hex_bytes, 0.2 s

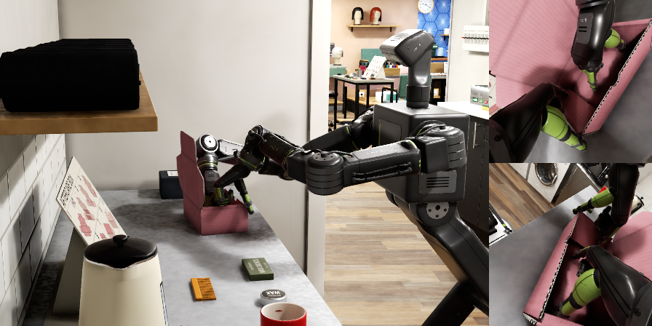R -86 564 1955, -2 100 -1, 23 -1 -97, 75, tips 15 -15 121, 15 106 123, 6 44 74, -10 40 66, -21 39 60. L -38 514 1832, 9 98 -15, 99 -10 -7, 69, tips 13 10 124, 15 -105 124, 6 -44 74, -10 -40 66, -22 -39 59. Base. Camera 576, 0 20 98, 100 0 0

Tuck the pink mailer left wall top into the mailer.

7FE8048008008008005FF80080080080080080080080080080080080080080080081082F7FE7FD82D79048B800800800804813801800800800800800800800800800800800800
